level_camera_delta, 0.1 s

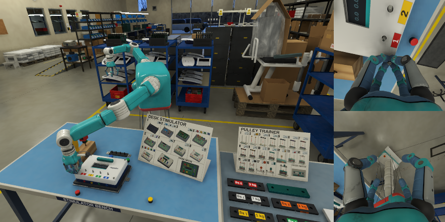R -536 478 1739, 1 100 0, 99 -1 15, 72, tips 0 -43 123, 43 0 123, 0 43 123, -43 0 123. L -503 719 728, 0 100 1, 73 1 -68, 1, tips 0 8 123, 8 0 122, 0 -7 122, -7 0 123. Base. Camera 800, -1 45 89, 100 2 0

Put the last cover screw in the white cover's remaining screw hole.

R500500500500500500499t500500499i500500499m500501500r500500500 L500497500500500500499t500498499i497500499m500502499r504500498 B500500500
